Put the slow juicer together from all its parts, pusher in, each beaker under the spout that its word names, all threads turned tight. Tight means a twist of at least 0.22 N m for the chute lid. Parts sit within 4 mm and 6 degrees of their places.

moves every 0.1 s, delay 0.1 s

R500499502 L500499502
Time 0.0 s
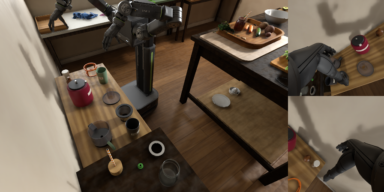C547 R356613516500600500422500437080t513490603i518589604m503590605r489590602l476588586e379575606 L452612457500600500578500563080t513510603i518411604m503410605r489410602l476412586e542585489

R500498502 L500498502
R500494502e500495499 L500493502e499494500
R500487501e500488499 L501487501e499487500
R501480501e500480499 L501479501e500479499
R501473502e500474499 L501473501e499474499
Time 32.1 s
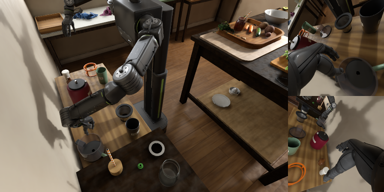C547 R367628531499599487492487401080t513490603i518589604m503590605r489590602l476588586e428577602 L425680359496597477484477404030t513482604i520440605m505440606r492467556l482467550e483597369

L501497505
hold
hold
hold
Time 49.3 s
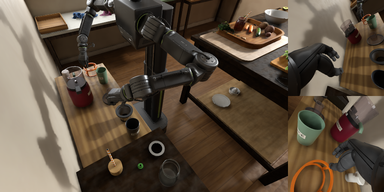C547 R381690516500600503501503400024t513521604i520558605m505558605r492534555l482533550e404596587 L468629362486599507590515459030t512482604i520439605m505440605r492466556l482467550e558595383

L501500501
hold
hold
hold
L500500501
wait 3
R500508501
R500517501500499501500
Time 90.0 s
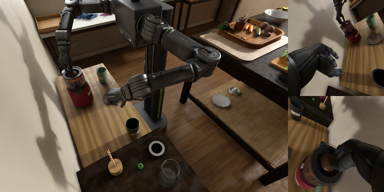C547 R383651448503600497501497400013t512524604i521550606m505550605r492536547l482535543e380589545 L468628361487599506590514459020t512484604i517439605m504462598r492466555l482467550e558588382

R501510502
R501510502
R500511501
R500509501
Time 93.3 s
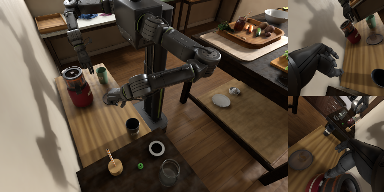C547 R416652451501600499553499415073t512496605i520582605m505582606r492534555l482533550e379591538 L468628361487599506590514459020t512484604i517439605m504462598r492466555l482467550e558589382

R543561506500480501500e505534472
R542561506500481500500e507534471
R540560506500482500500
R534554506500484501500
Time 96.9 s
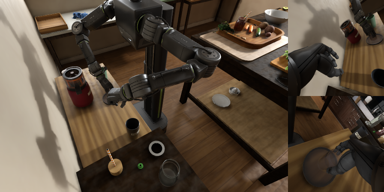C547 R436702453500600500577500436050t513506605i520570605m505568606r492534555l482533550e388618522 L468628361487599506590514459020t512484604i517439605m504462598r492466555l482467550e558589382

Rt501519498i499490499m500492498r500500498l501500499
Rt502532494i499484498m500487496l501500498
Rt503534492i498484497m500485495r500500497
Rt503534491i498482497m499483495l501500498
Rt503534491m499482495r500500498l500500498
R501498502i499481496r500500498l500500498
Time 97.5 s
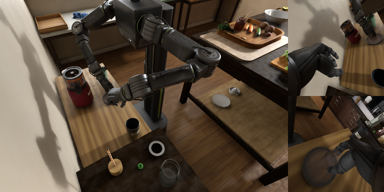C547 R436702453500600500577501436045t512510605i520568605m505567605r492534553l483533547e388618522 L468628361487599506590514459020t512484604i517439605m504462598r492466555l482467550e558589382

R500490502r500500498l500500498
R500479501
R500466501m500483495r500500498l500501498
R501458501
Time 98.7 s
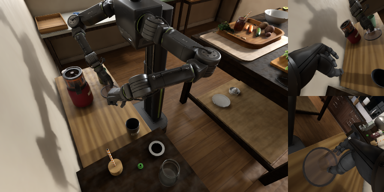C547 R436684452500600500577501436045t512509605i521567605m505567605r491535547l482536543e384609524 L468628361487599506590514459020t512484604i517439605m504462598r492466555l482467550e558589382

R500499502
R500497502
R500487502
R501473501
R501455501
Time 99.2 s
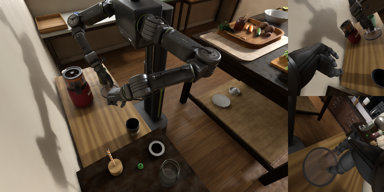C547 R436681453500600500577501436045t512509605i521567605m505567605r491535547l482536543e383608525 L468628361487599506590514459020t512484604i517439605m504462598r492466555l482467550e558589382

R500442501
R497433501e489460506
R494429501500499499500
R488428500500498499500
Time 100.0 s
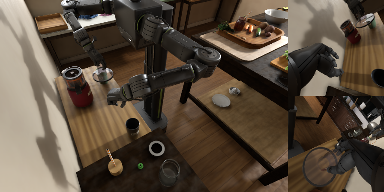C547 R427640452500600501578501438045t512509605i521567605m505567605r491535547l482536543e379585531 L468628361487599506590514459020t512484604i517439605m504462598r492466555l482467550e558589382

R454443496500495499500e500477509 Le499499499
R446452495500495499500
R440462495500494500500
R434479494501494500500
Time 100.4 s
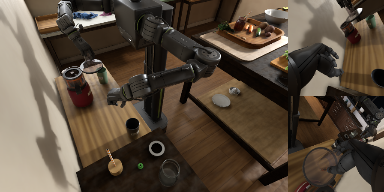C547 R411624450500600501582500443045t512509605i521567605m505567605r491535547l482536543e379579534 L468628361487599506590514459020t512484604i517439605m504462598r492466555l482467550e558589382

R431494493501493500500e500499487
R433509494501494500500e501493483 Le500499500
R438518494501494500500e501493479
R454526497e501500483
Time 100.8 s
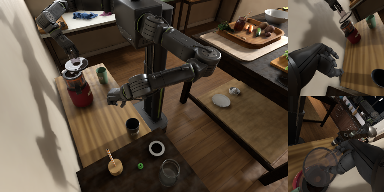C547 R390624448501600502586500449045t512509605i521567605m505567605r491535547l482536543e379578530 L468629361487599506590514459020t512484604i517439605m504462598r492466555l482467550e558588382

R472528499e500507486
R488523501500499502500 Le499501499
hold
hold
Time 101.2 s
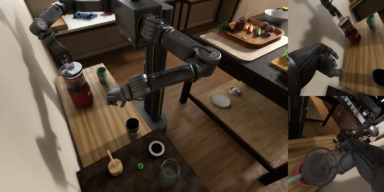C547 R383631448501600502587501451045t512509605i521567605m505567605r491535547l482536543e379580527 L468629361487599506590514459020t512484604i517439605m504462598r492466555l482467550e559588382

R500501501
hold
hold
R501503501499500499500t504534490i497481496r500501500
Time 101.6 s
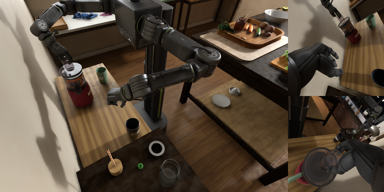C547 R383632447500600502587501451045t512509605i521567605m505567605r491535547l482536543e379581527 L468628361487599506590514459020t512484604i517439605m504462598r492466555l482467550e559589382

R501507501498500499500
R501510501
R500510502
R500510502e500501499
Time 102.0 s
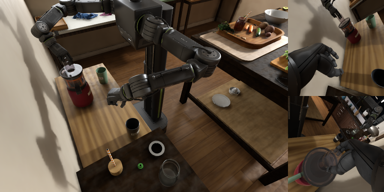C547 R383635447501600501587500451045t514509604i520567605m505566605r491536547l482536543e379583527 L468628361487599506590514459020t512484604i517439605m504462598r492466555l482467550e559589382

R500509503499500501500e500501500
R501506502
hold
Rt501534491m501484496
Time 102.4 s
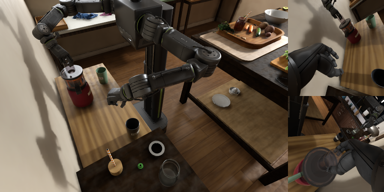C547 R383636447500600500587500451045t514509604i519567605m505566605r491536547l482536543e379583528 L468628361487599506590514459020t512484604i517439605m504462598r492466555l482467550e559588382

hold
hold
R500503502500507500500
R500503502500515500500
R500503503500527500500
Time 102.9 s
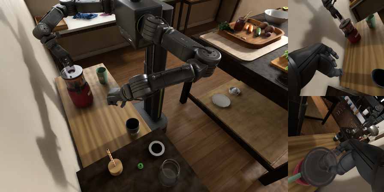C547 R383636447500600500584500446045t512509604i520567605m506567605r491536547l482536543e379582529 L468628361487599506590514459020t512484604i517439605m504462598r492466555l482467550e558588382

R500503502500536500500
R500502502500542499500e501486529
R500502502500545499500
R500502502499546499500
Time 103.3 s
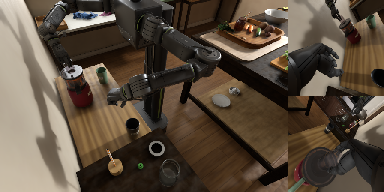C547 R383637447500600500555500417045t511509604i520567605m506567605r491536547l482536543e379579537 L468628362487599506590514459020t512484604i517439605m504462598r492466555l482467550e558588382

R501502502500546500500
R501502502499546500500
R501502502500546500500t505534492i498482497
R501502502499546499500
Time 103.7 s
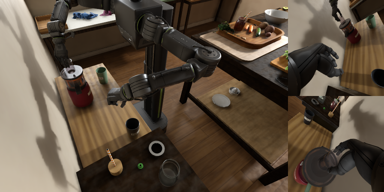C547 R383637448499600500508501400045t511509604i520567605m506567605r491536547l482536543e380570541 L468628361487599506590514459020t512484604i517439605m504462598r492466555l482467550e558588382

R502502502500546499500
R502502501499546500500t506535491m499484496
R502501501499547500500e498503486
R501501501499547501500
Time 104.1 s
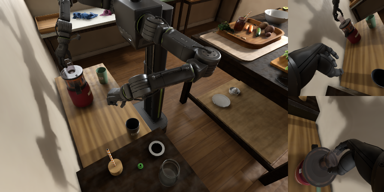C547 R383637448500600501460501408045t511509604i520567605m506567605r491536547l482536543e380568540 L468628361487599506590514459020t512484604i517439605m504462598r492466555l482467550e558588382

R501501501499546500500
R501501500499540500500
R501501500499532500500t507535491e500501476
R501501500500521501500
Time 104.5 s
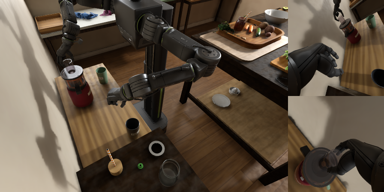C547 R383637448501600500424500435045t511509604i520567605m506566605r491536547l482536543e380569533 L468628362487599506590514459020t512484604i517439605m504462598r492466555l482467550e558588382

hold
hold
hold
hold
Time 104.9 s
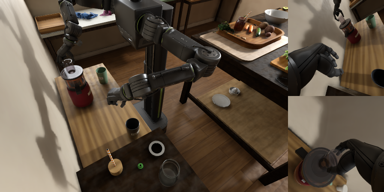C547 R383637448500600500418500442045t512508604i520567605m506566605r491536547l482536543e380568530 L468628362487599506590514459020t512484604i517439605m504462598r492466555l482467550e558588382

R501501500500506500500
R501501500500514500500e502496484
R502501499500524500500e506483471
R502501499500533500500e511471460
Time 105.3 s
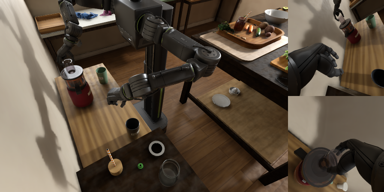C547 R383637448500600500412500452045t512508604i520567605m506566605r491536547l482536543e380567527 L468628362487599506590514459020t512484604i517439605m504462598r492466555l482467550e558588382

R502500499500539500500e517464452
R501500499500542500500e522463449
R501500499500542500500e527464448
R501500500500543501500e531467449
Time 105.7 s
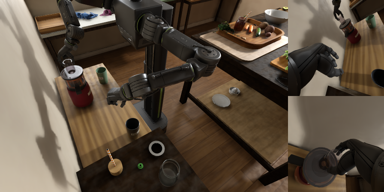C547 R383637448501600500400501492045t511509604i520567605m506566605r491536547l482536543e386556513 L468628362487599506590514459020t512484604i517439605m504462598r492466555l482467550e558588382

R501500500500543501500t508535491e531474452
R500500500500543501500e530481456
R500500500500543500500e528487460
R500500500500542500500e524493465
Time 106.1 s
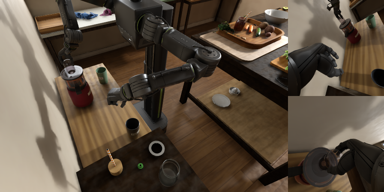C547 R383637448500600500407500537045t511509604i520567605m506567606r491536547l482536543e395548499 L468628361487599506590514459020t512484604i517439605m504462598r492466555l482467550e558588382

R501500500500537500500e520497471
R501500500500529500500t511535491m498483495
R501500500500519500500
hold
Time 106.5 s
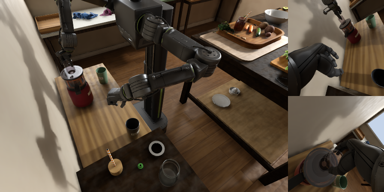C547 R383637448500600500425500566045t508509604i521566605m506568606r491536547l482536543e399547492 L468628361487599506590514459020t512484604i517439605m504462598r492466555l482467550e558588382

Rt514535490m499481494
R501499501499503500500
Rt515535490i496482496
hold
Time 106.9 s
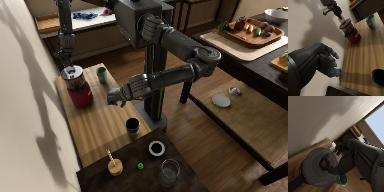C547 R383637448500600500427500568045t509509604i521567605m505568606r491536547l482536543e399548491 L468628362487599506590514459020t512484604i517439605m504462598r492466555l482467550e558588382

hold
R500500500500506500500t515535490
R501500500500511500500e504503493
R501500500500515500500e507502490
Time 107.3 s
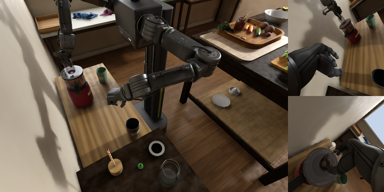C547 R383637448500600500429500571045t512509604i520567605m505568606r491536547l482536543e400548491 L468628362487599506590514459020t512484604i517439605m504462598r492466555l482467550e558588382

R501500500500516500500
R501500500499513500500e506501491
hold
hold
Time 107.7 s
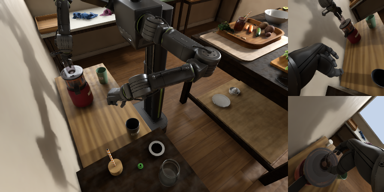C547 R383637448500600500439500579045t511510604i520566605m506568606r491536547l482536543e402548489 L468628361487599506590514459020t512484604i517439605m504462598r492466555l482467550e558588382

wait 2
Rt511526495i497487498m499485497
Rt504509499i499495499m500495499
Rt500499500i500501500m500501500
Rt501499500i500501500m500501500
Rt501498500i499501500m500501500
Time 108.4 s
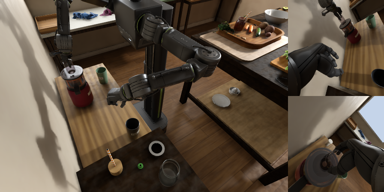C547 R383637447500600500440500580048t510509604i521568605m506571606r491536547l482536543e402548488 L468628361487599506590514459020t512484604i517439605m504462598r492466555l482467550e558588382

Rt501497500i499502500m500501500
R502500502500501500500t501494500i499505500m500503500r500499501l500499501
Rt501491500i499511500m499509500l501497502
Rt501488500i499514500m499516499r500498505l501497504
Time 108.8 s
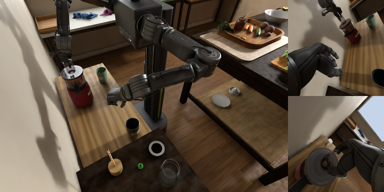C547 R383637447500600500441500580056t511504604i520573605m506574606r491535547l482535543e402548488 L468628361487599506590514459020t512484604i517439605m504462598r492466555l482467550e559588382

Rt501492500m500510499r500499504l500499504
Ri500503499m500502499l500500503
Ri500499500m500497500r500501503l500500502
Rr500501503
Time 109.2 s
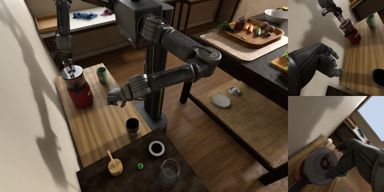C547 R383637447500600500441500581076t512495604i520584605m505585605r492534552l482533547e402548488 L468628361487599506590514459020t512484604i517439605m504462598r492466555l482467550e558588382

Rl500500501
R500499501500498500500r500500502l500500501
R500500502500490500500l500500501e495502505
R500500502500479500500r500499501l501500501
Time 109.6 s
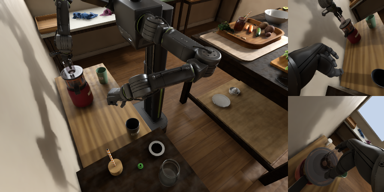C547 R383637447500600500440500580076t513495604i520583605m505583605r492535555l482533549e401548489 L468628361487599506590514459020t512484604i517439605m504462598r492466555l482467550e558588382

R500500502500464500500l501500501
R500499502500451500500
R501499502500442500500e487489530
R502499502500439500500e474501542
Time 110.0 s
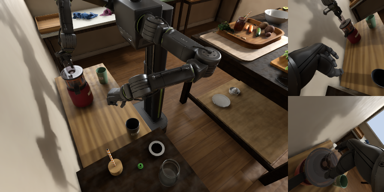C547 R383637447500600500414500551075t513495604i520583605m505583605r492534555l482533550e399544495 L468628361487599506590514459020t512484604i517439605m504462598r492466555l482467550e558588382

R502499501500446500500e470510545
R501499501499457500500e472515541
R500499501499473500500
hold
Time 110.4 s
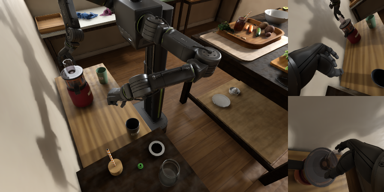C547 R383637448500600500400500497075t513495604i520583605m505583605r492534555l482533550e391547508 L468628362487599506590514459020t512484604i517439605m504462598r492466555l482467550e558588382

hold
hold
hold
R500500502
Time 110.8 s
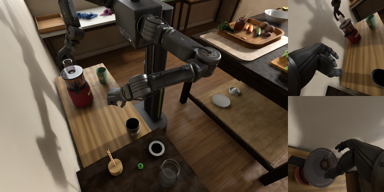C547 R383637447500600500401500489075t513495604i520583605m505583605r492534555l482533550e390548509 L468628361487599506590514459020t512484604i517439605m504462598r492466555l482467550e558588382

hold
hold
R500500502
hold
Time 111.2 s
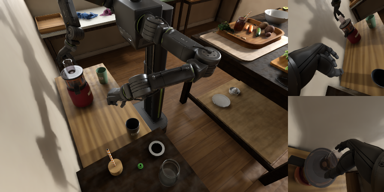C547 R383637448500600500401500489075t513495604i520583605m505583605r492534555l482533550e390548509 L468628361487599506590514459020t512484604i517439605m504462598r492466555l482467550e558588382

R500500503
hold
R500500502
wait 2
Rt500506500i500495500m500495500
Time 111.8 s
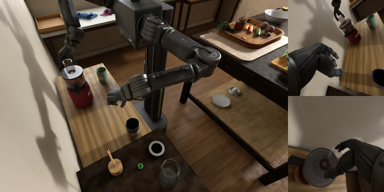C547 R383638448500600500401500489075t513495604i520583605m505583605r492534555l482533550e390548509 L468628361487599506590514459020t512484604i517439605m504462598r492466555l482467550e558588382

hold
Rt500506500m500495500
Rt500506500i500496500m500495500
Rt500507500i500495500m500495500
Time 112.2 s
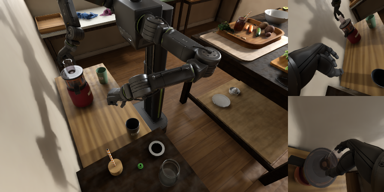C547 R383638448500600500401500489063t513502604i520578605m505577605r492534555l482533550e390548509 L468628361487599506590514459020t512484604i517439605m504462598r492466555l482467550e558588382

Rt500506500m500495500
Rt500506500i500496500m500495500
Rt500505500i500495500m500495500
Rt500500501m500495500
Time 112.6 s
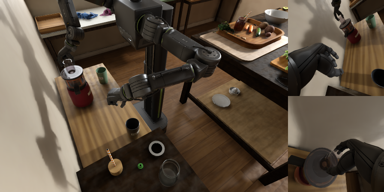C547 R383638448500600500401500489051t513507604i520572605m505571605r492534555l482533550e390548509 L468628361487599506590514459020t512484604i517439605m504462598r492466555l482467550e558588382

Rt500499500i500495500m500495500
Ri500495500m500499500
Rt500499500i500495500
Ri500498500m500501500
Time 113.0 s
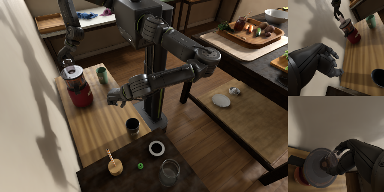C547 R383638448500600500401500489050t513506605i520567606m505569605r492534555l482533550e390548509 L468628361487599506590514459020t512484604i517439605m504462598r492466555l482467550e558588382

Rt500513500i500495500m500494499r500500499
Rt501526496i499489498m500488497r500500497l500500498
Rt502535492i499483497m500483496
Rt502533492m500484495
Rt502534491i498481496m500482495r500500498l501500498
Rr500500498
Rr500500498l501501498
hold
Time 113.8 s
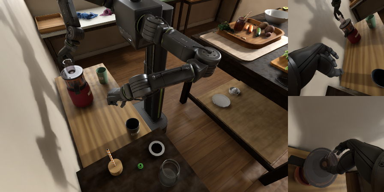C547 R383638448500600500401500489045t513509605i520566605m505567605r492534551l483533546e390548509 L468628361487599506590514459020t512484604i517439605m504462598r492466555l482467550e558588382

Rr500500498l500500498
hold
hold
Rr500501498l500501499
hold
R501499502
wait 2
R501499501500506500500r499501499l500501499
R501499501500513500500
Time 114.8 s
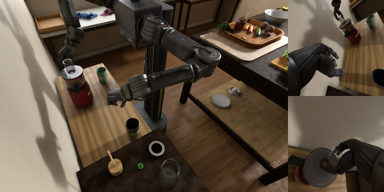C547 R383638448500600500401500489045t513509605i520566605m506567605r492535548l482534544e390548509 L468628361487599506590514459020t512484604i517439605m504462598r492466555l482467550e558588382

R501499501500519500500
R501499502500520500500
R501499502500516500500t506533491m498481495
R501499503t510533491i497483496
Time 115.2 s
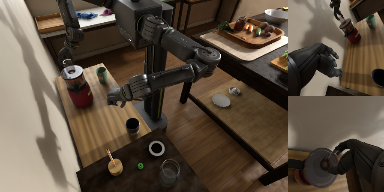C547 R383638447500600500400500507044t507510604i521565605m507568605r491536547l482535543e391549505 L468629361487599506590514459020t512484604i517439605m504462598r492466555l482467550e559588382

hold
Rt514533491m498480494
Rt515534491
hold
R501499504500504500500t516534491
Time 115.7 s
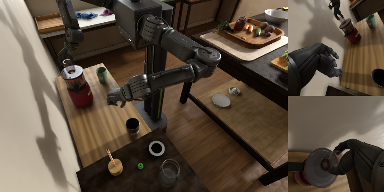C547 R383638447500600500401500512044t506510604i521565605m506568605r491536547l482535543e391550505 L468628361487599506590514459020t512484604i517439605m504462598r492466555l482467550e559588382

R501499504500509500500
R501499503500514500500t518534491
R501499503500517500500e505501488
R501499504500515499500t519535490i496483496e507498487
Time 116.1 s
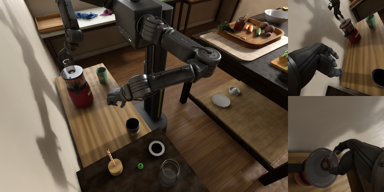C547 R383638447500600500402500521044t506510604i522564605m507569605r491536547l482535543e392550503 L468629361487599506590514459020t512484604i517439605m504462598r492466555l482467550e559588382

R501499504500511500500
R501500505t511533490i497486497m497479494
Rt498528491i498484496m499477493
Rt491517495i499487497m500479494
